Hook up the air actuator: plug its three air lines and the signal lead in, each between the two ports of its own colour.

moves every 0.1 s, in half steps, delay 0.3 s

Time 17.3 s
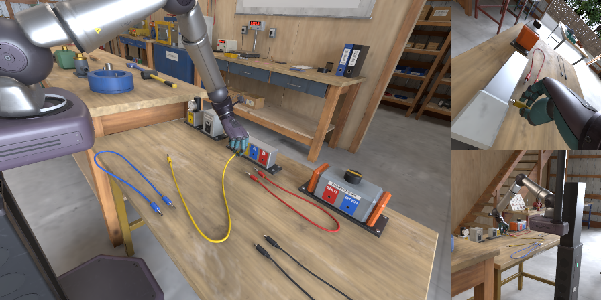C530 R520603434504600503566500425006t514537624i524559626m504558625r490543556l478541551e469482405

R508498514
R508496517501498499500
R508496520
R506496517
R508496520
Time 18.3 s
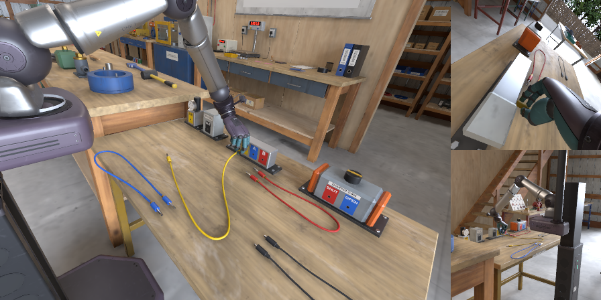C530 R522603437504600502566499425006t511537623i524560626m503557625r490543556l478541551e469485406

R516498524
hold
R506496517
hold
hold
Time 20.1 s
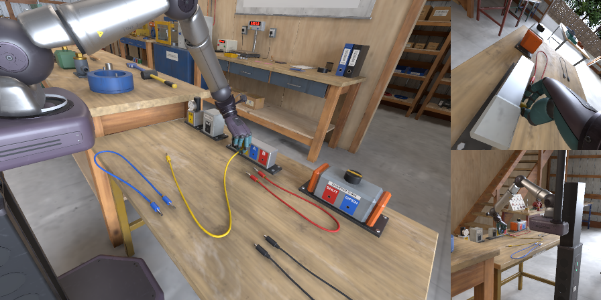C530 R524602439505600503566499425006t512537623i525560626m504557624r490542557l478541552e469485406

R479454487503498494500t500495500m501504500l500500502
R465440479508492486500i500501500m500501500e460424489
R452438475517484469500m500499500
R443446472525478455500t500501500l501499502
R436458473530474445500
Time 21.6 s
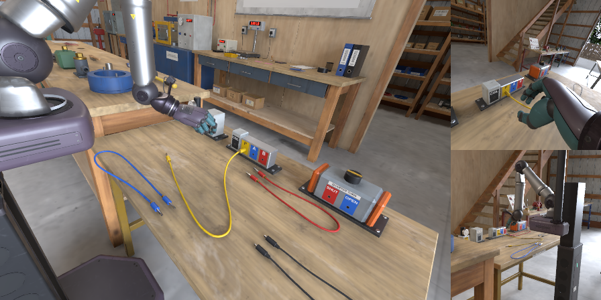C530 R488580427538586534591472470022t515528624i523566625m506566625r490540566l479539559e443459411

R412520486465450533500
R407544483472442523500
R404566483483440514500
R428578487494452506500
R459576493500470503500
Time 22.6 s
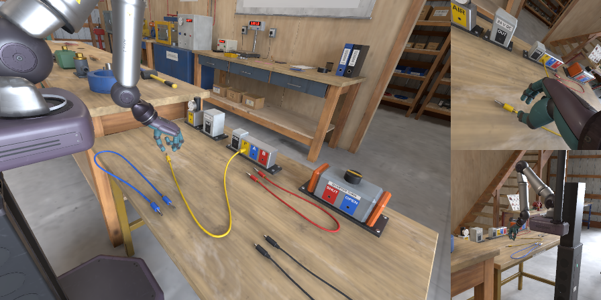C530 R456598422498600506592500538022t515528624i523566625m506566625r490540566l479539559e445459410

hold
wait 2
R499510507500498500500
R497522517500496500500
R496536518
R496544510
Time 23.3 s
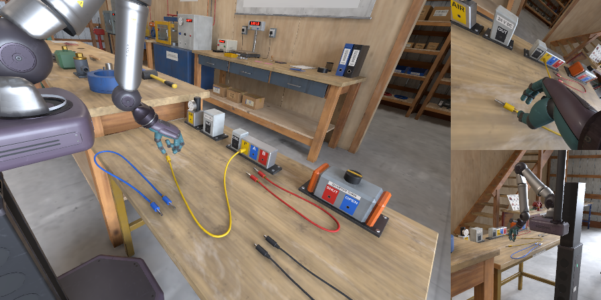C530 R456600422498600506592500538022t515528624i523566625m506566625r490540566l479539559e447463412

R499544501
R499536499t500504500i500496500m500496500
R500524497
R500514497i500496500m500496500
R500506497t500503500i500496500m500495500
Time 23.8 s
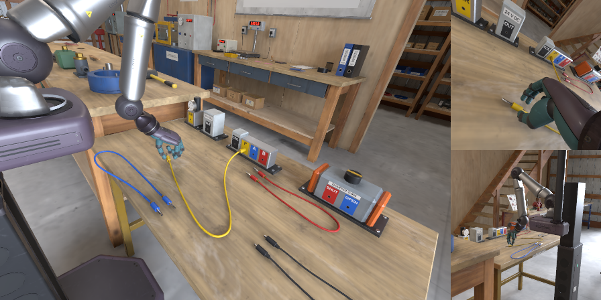C530 R456608424497600506592500540022t515528624i523566625m506565625r490540566l479539559e450471417

Rt500503500i500496500
Rt499503500i500496500m500495500
Rt499498500i500501500m500495500
Ri500501500m500495500
Rt500505499i500497499m500499499
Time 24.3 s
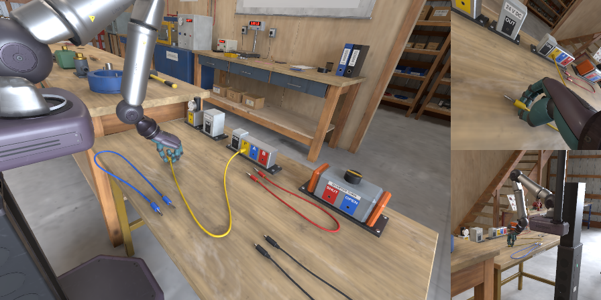C530 R456611424498600506592500540011t516533624i524560626m506558625r490540566l479539559e452475419

Rt501515496i499493498m500498498r500500498l500500498
Rt502522493i498490497m499495497r500500497
R500488500t502521493i498490497m499492496l501500497
R499470501r500500497
R496446507501506499500r500500497l501501498
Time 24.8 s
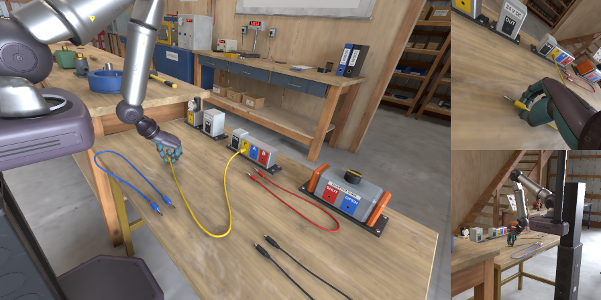C530 R456611424497600506592500540008t515534624i524559625m506557625r490540564l479539558e452475419

R493424516501512499500i498489496m500491496l500500498
R486408537501526499500r500500497l500500498
R477402557506538497500l500500498
R465412572518546493500
R460432576533548487500t502520493r500501498l500501498
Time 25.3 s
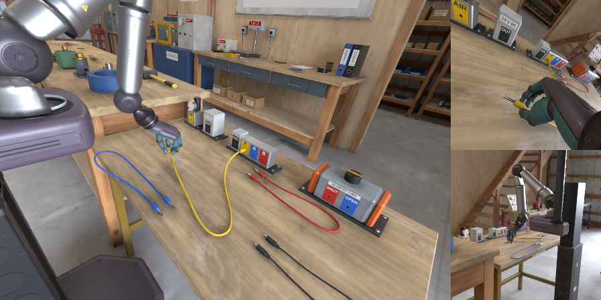C530 R455601427499600507594499535007t515535624i523559626m506557625r491540561l479540555e446466416

R465454569542544483500
R472470562550540482500
R475482557554534483500m499490496r499501499l500501499
R475488559557532489500
R473492566558534496500
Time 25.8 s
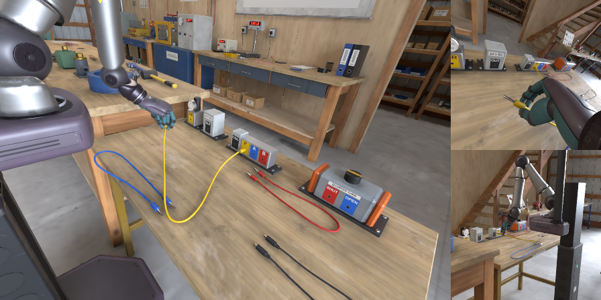C530 R449584443512596526599488500007t514535624i523559626m506557625r491541558l479540552e424452415

R473496578555536501500i499488496r500501499l500501499
R470504598544544507500
R472514616531552514500e501550541
R476528629516558516500
R486542627503560514500
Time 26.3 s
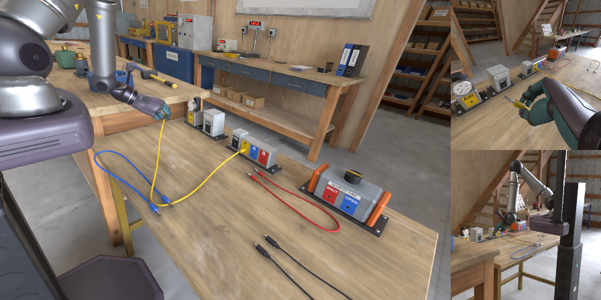C530 R443582461529577557594489467007t514535624i524558625m506556626r490542557l478542551e420461426

R499552606496548510500
R513554578494534506500
R520542545497518503500
R518528521499508501500
R511512506
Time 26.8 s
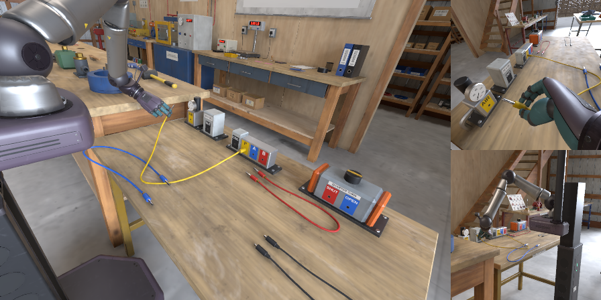C530 R441592489546576546570500429007t513534624i525557625m506557626r490542556l478542551e420482440

R506504500
hold
hold
hold
R503506503492504511500
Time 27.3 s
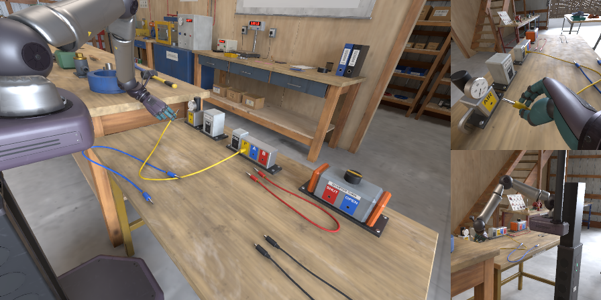C530 R444596492547577543568500426007t513534624i525557625m506557626r490542556l478542551e421487442

R508516508482508524500
R516522513473512535500
R520522517469512542500
R524518521467514544500
R527514524467512544500
R527510524470512538500
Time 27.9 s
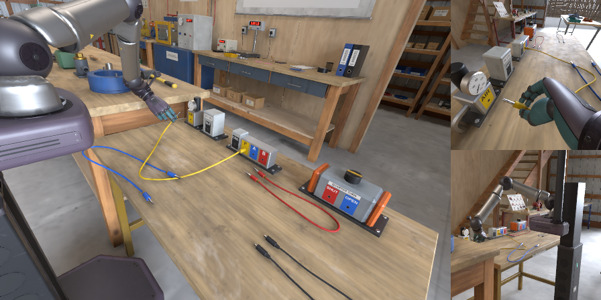C530 R445599493539586534565501424007t513534624i525557625m506557626r490542556l478542551e426490441

R525506523473510533500
R520502517482508524500
R513500510489504517500
hold
R503498500
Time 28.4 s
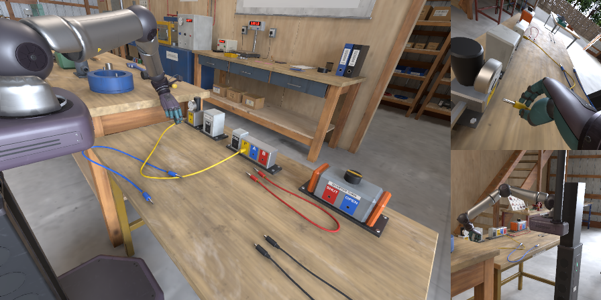C530 R450603498509599506556500417007t513534624i525557625m506557626r490542556l478542551e434506442

hold
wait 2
R501496499500502500500
R504496499499502501500
R507496501497502503500
R507498504497502503500
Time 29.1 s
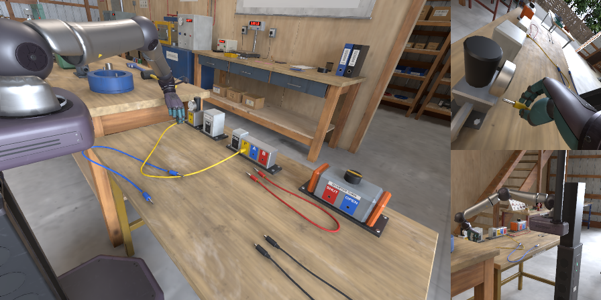C530 R451603499504600502555500416007t513534624i525557625m506557626r490542556l478542551e435508443

R507498504497502503500
R507498504497502503500
R507498504
R507496504500500503500
R507496504
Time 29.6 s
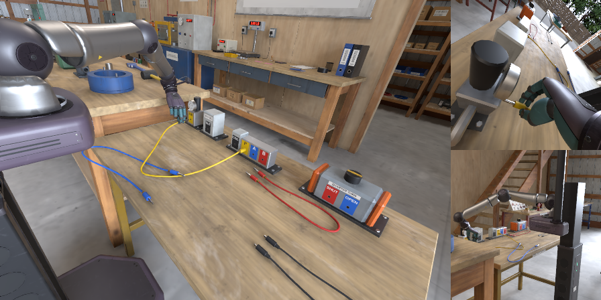C530 R452603500502600500554499416007t513534624i525557625m506557626r490542556l478542551e434511443

R510498504
R508498506
R508498506
R507498504
R507498504
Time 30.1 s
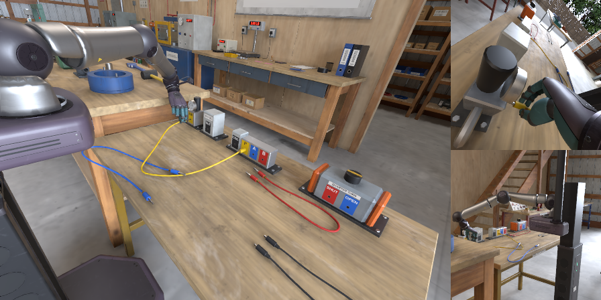C530 R454602502501600500554499416007t513534624i525557625m506557626r490542556l478542551e433514444

R506498503
R504498501
hold
hold
hold
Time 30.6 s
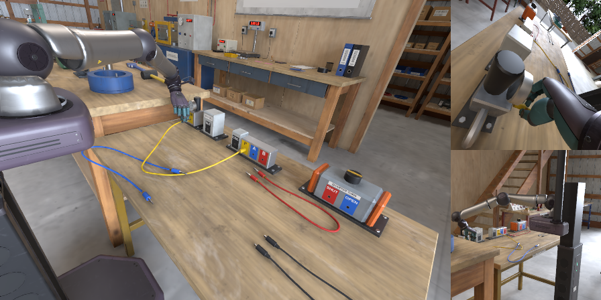C530 R456603504500600499554499416007t513535624i525557625m506557626r490542556l478542551e432517444

R503496497501492499500t506530487i496485494m499485492r500501500
R503496497503482497500t507534484i496483493m499482490
R504496496504476496500t507535483
R504498496504474496500i496482492
R501498496503482497500
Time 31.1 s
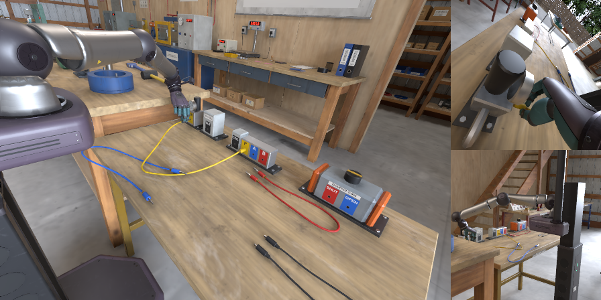C530 R456603504501600500557499418006t513535624i524557625m506557626r490543556l478542551e432515444

hold
R500498497
hold
hold
R500498500
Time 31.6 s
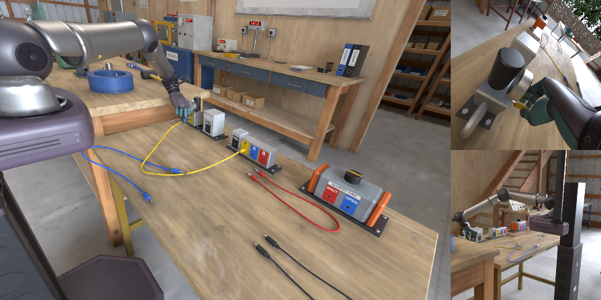C530 R456603503503600502567499425006t512535624i522557626m502556626r490543556l478542551e434510443

R500500503
R501500504
R504498507
R507498510
R508498511
R511498514
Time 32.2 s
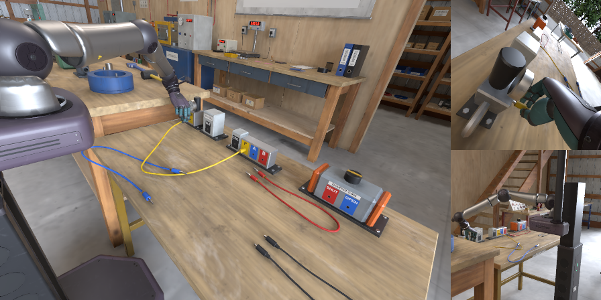C530 R456603504503600502567499425006t512535624i522558626m502556626r490543556l478542551e434511443

R510498513
R510496513
R513496516
R513496518
R514496520
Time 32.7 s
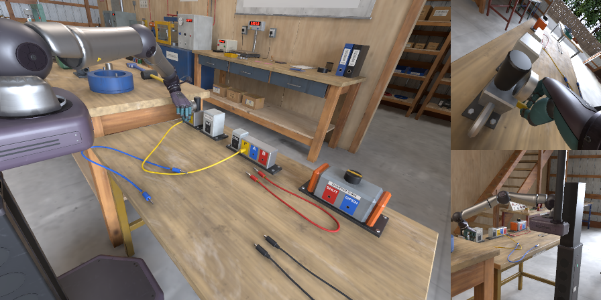C530 R457603506503600501566499425006t512536624i522559626m502556626r490543556l478542551e432514444

R518496521
R521496521
R524496524
R523496523
hold
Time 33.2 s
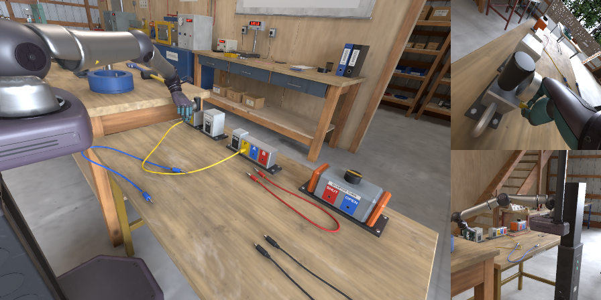C530 R458603507502600500566498425006t510538623i522561626m501558626r490543556l478542551e430518445

hold
hold
R508496508
R506498503
R501498499
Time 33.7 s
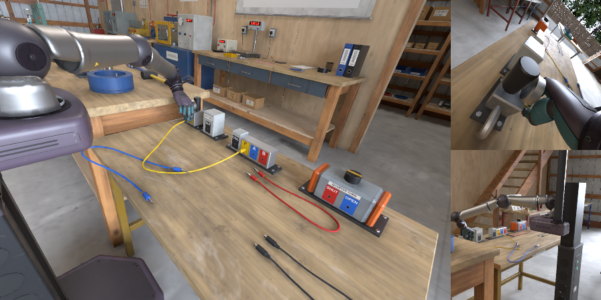C530 R460603509503600501566498425006t510539623i522561627m501559626r490543556l478542551e428521445

R500498494
R496498490
R494500486
R493500487
hold
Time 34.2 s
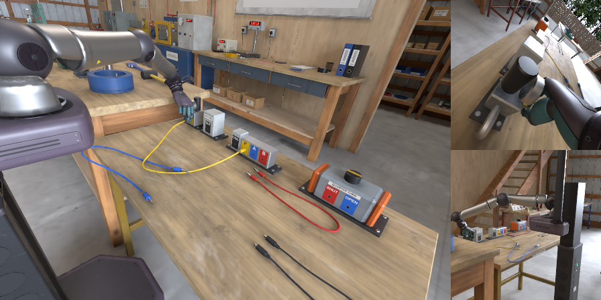C530 R460602508503600501566499425006t511538623i523560626m502558626r490543556l478542551e430518445

hold
hold
R497500492t506532484
R499500493t504523490i498485494m503487493r500499502l500499501
Rt502506498i500497498m503499497r500497504l501498505
R497496494t501493500i501505499m503508499r500498508
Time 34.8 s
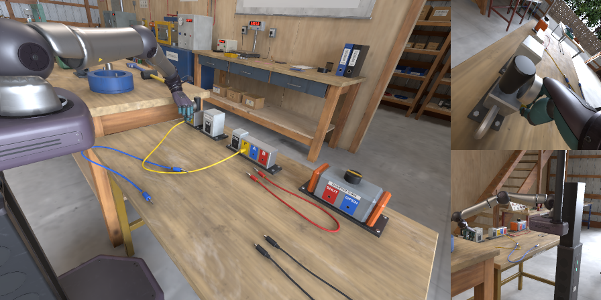C530 R459602507503600502567499426005t514537624i523559626m502557626r490543556l478542551e432514444

R500486492t501491500i500506499m501509499r500499507l500499504
R501472484t500490501i500506500m501509501r500500505
R507456465506496497500t500494501m500504501l500500502
R511446443511494494500t500499500i500501500m500501500r500500502e547384459
R517446426521488487500t500501500m500499500
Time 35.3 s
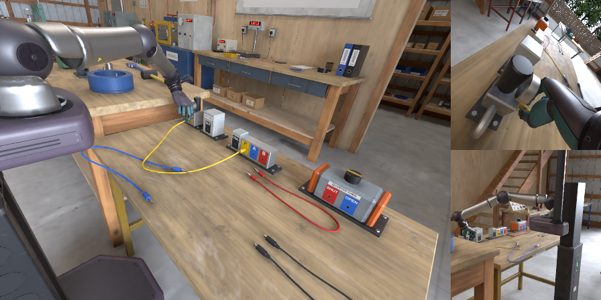C530 R459600506503600502567499425020t515529624i524565625m506565625r490540564l478540556e433512443

R518456419530484482500i500499500l500500501
R517466418534480477500l500500501
R521472408538476470500
R525472395542472460500
R533474374540470452500
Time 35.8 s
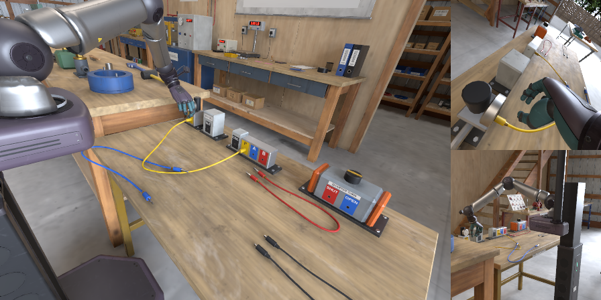C530 R463591494512598518573504431022t515528624i524566625m506566625r490540566l478540558e442489434

R538476360533468448500l501499501
R542478356521468448500
R548480356507470451500
R552480360487470462500
R557482361466472475500
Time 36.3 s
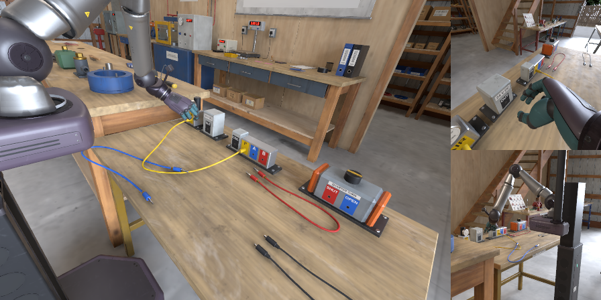C530 R471584469535580549586493450022t515528624i524565625m506565625r490540566l479540559e438467423

R561482363452472489500
R564484363446472500500
R568488364448472507500
R569492363451470510500
R569496363456468510500
